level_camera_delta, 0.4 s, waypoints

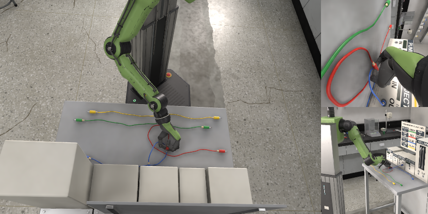R 110 1003 307, -28 62 -73, 96 12 -26, 0, tips 17 37 104, 19 58 107, 6 43 70, -10 40 62. Base. Camera 1008, 8 88 46, 100 -9 0

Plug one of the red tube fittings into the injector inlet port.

R500494501500500500500t504521487i505479485m500500495r500501496
